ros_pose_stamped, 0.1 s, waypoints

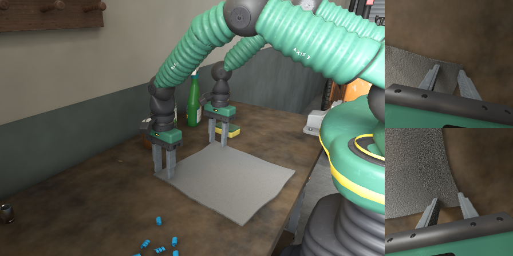R 555 -46 21, 0 0 -100, 99 -12 0, 44. L 583 232 21, 0 0 -100, 99 -12 0, 44. Camera 105 783 478, 52 -76 -40, -82 -57 2
right_pose: {position: {x: 0.5554, y: -0.0457, z: 0.0213}, orientation: {x: 0.749, y: 0.662, z: -0.002, w: 0.001}}
right_gripper: {position: 0.0435}
left_pose: {position: {x: 0.5834, y: 0.2316, z: 0.0207}, orientation: {x: -0.749, y: -0.662, z: 0.001, w: 0.002}}
left_gripper: {position: 0.0442}

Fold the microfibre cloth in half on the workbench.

right_pose: {position: {x: 0.5551, y: -0.0458, z: 0.0169}, orientation: {x: 0.753, y: 0.658, z: 0.002, w: -0.002}}
left_pose: {position: {x: 0.5827, y: 0.2320, z: 0.0164}, orientation: {x: -0.744, y: -0.668, z: 0.001, w: 0.000}}
